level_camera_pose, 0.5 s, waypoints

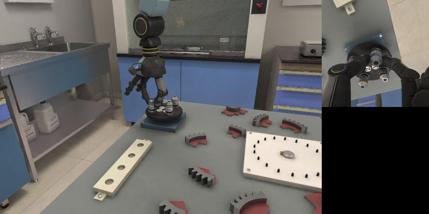R -41 323 826, 0 100 0, -70 0 71, 24, tips 0 -23 176, 30 125 157, 0 24 178, -30 125 157. Camera 428, -1 39 92, 100 3 0
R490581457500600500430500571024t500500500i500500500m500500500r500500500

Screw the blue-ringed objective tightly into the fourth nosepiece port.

R490581457501600501535499594009t500509497i500501499m500491498
